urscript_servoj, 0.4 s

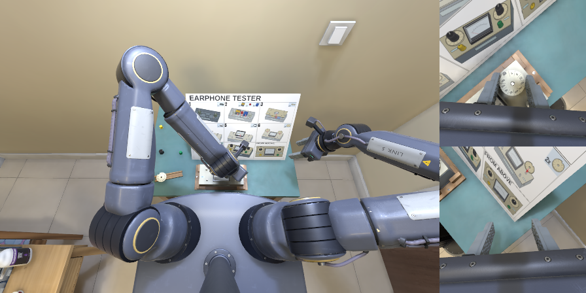R joints 84 38 61 126 127 -32 -44, 357 -302 904, 24 34 -91, 81 -58 0, 59. L joints -15 67 29 127 59 -44 101, 301 -71 839, 26 -26 -93, -71 -70 0, 40. Torso joints 570. Base. Head 0 63. Camera 36 -2 1563, 45 0 -89, 0 -100 0
servoj([1.4728, 0.6691, 1.0724, 2.1909, 2.2178, -0.5543, -0.7711]) # right
rq_move(119) # right
servoj([-0.2602, 1.1762, 0.5141, 2.2241, 1.0337, -0.7738, 1.7651]) # left
rq_move(162) # left
set_torso([0.570])
set_base([0.000, 0.000, 0.0000])
set_head([0.0003, 1.0991])

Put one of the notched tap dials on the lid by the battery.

servoj([-0.2598, 1.1765, 0.5127, 2.2209, 1.0352, -0.7710, 1.7614]) # left
rq_move(128) # left
